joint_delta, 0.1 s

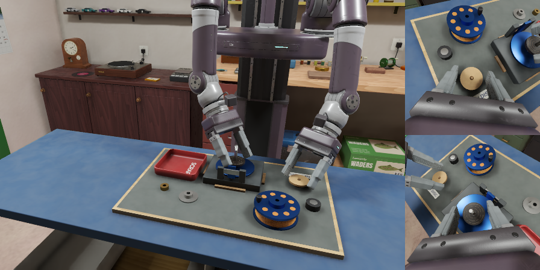R joints -11 52 42 76 126 33 13, 501 -1 68, 37 52 -77, 81 -58 0, 64. L joints 9 38 86 39 114 29 26, 500 160 37, 52 -37 -77, -57 -82 1, 65. Torso joints 886. Base. Camera 1166 93 441, -87 -25 -42, -28 96 1

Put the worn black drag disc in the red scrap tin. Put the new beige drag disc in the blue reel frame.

R499501499499500499501478 L501501498501498500501478 B500500500
